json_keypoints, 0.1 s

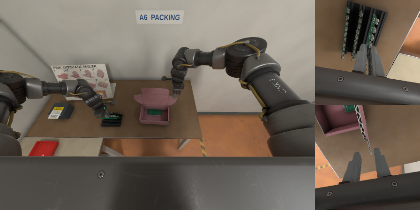R 580 -118 1017, 0 0 -100, 100 -6 0, 26. L 466 362 922, 1 0 -100, -100 -2 -1, 6. Base. Head 0 58. Camera 119 0 1619, 53 0 -85, 0 -100 0
{"right": {"points": [580.2, -118.2, 1137.0, 557.5, -116.9, 1017.0, 603.1, -119.6, 1017.0]}, "left": {"points": [464.9, 362.3, 1042.0, 453.3, 361.7, 921.9, 479.3, 362.1, 922.2]}, "base": [0.0, 0.0, 0.000], "head": [0.002, 1.010]}

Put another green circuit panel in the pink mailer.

{"right": {"points": [580.6, -118.2, 1136.8, 557.8, -116.9, 1016.8, 603.4, -119.6, 1016.8]}, "left": {"points": [467.8, 344.5, 1059.8, 458.6, 343.9, 939.4, 484.0, 344.1, 940.2]}}
